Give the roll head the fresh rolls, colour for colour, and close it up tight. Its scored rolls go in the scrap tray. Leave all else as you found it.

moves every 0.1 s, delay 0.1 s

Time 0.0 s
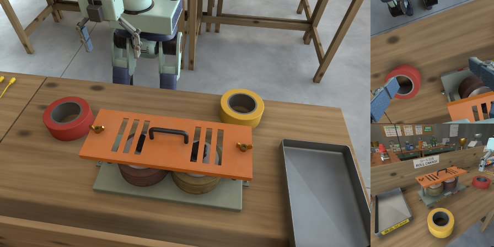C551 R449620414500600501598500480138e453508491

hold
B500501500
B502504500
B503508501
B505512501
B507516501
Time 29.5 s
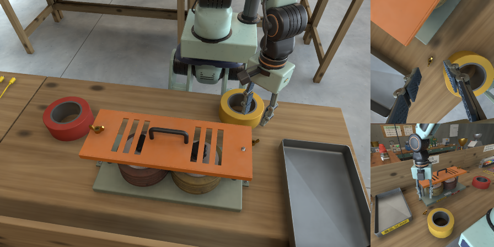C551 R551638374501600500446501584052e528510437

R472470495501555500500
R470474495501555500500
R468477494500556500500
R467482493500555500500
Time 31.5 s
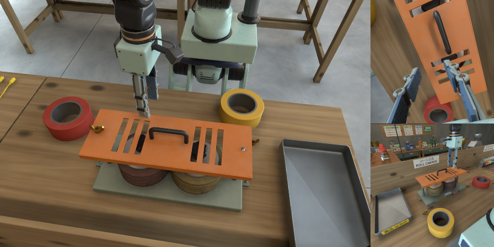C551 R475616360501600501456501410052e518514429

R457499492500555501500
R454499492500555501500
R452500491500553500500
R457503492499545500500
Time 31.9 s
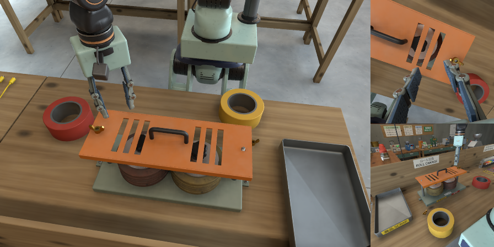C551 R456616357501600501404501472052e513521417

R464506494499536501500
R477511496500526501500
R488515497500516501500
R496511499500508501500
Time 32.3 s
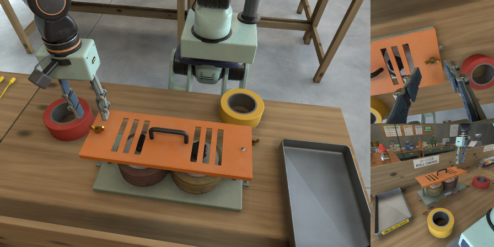C551 R444621355500600501401500513052e509527410

hold
R500500500
hold
R500502500
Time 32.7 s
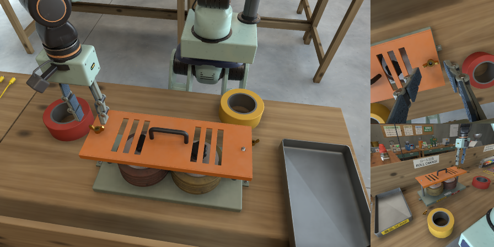C551 R444622355500600501401500516052e509528409

R502511500
R503519499499499500500
R503521499
R501517500
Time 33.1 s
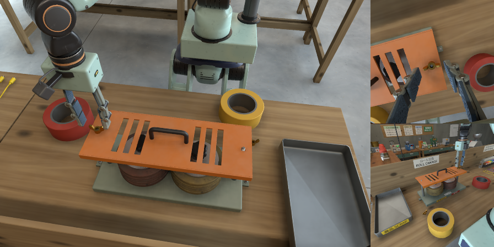C551 R445628355500600500401500515052e509529408

R500510500
hold
hold
R500499500500500500475
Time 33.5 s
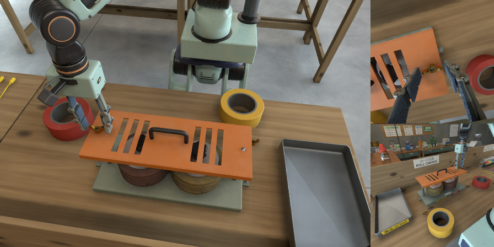C551 R445631355500600500401500515052e509529407

hold
hold
hold
hold
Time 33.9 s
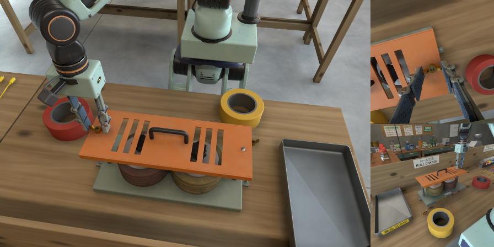C551 R445630355500600500401500515038e509529407

hold
hold
hold
R500500500500476500500
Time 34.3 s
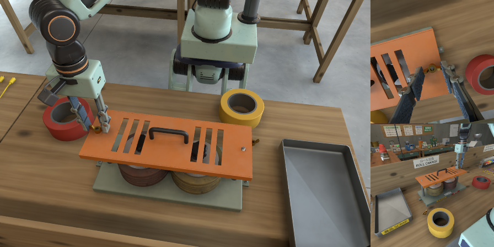C551 R445630355500600500401500515038e509529407

R500500500500451500500
R500500500500441500500
R500500500500441501500
R500500500500441501500
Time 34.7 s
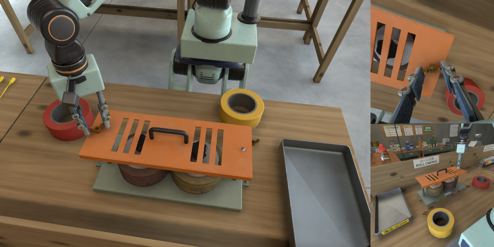C551 R445630355500600500420500440038e504528411

R500500500500440501500
R500500500500441501500
R500500500500440501500
R501500500500441500500
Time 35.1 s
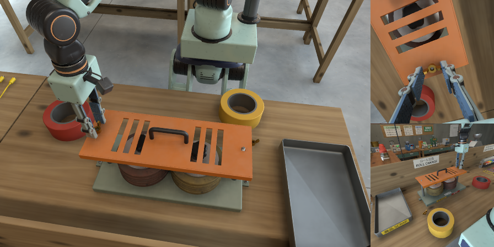C551 R445630354500600500498500400038e499527415

R500500501500441500500
R500500501500440500500
R500500501500441500500
R500500501500441500500
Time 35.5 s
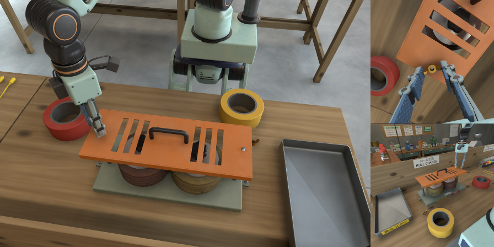C551 R445630354500600500576500435038e495526418

R500500501500440501500
R500500501500441501500
R500500501500441501500
R500500501500441501500
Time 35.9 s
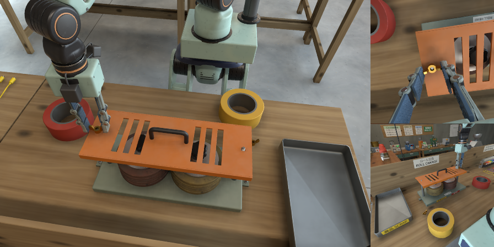C551 R445630354501600500598499518038e490526422

R500500501500440501500
R499500501500440501500
R499500501500441502500
R499500501500441502500
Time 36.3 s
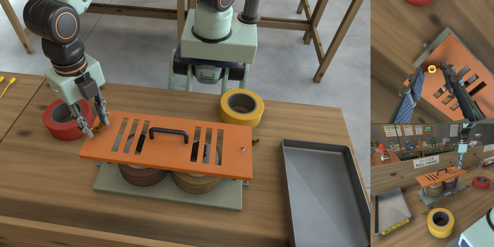C551 R445630354501600501546499589038e485527425

R499500501499442501500
R499500501499441500500e485504512
R499500501499440500500
R499500501499441500500
